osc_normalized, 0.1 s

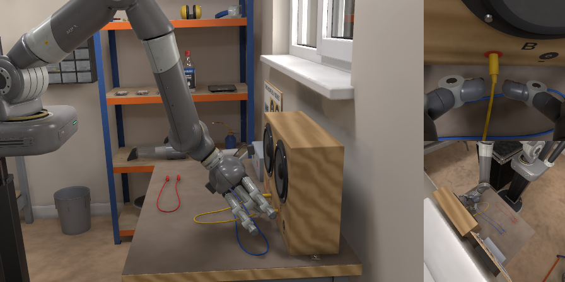R 684 -105 60, 67 -13 -73, -9 -99 8, 17, tips 0 -21 157, 30 124 157, 0 19 160, -30 124 157. Camera 500 -1142 537, 5 96 -26, 100 -6 -3

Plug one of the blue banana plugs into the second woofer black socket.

[-0.046, 0.087, 0.050, 0.004, 0.017, 0.065, 0.79, 0.000, 0.000, 0.000, 0.000, 0.000, 0.000, 0.000, 0.000, 0.000, 0.000, 0.000, 0.000]
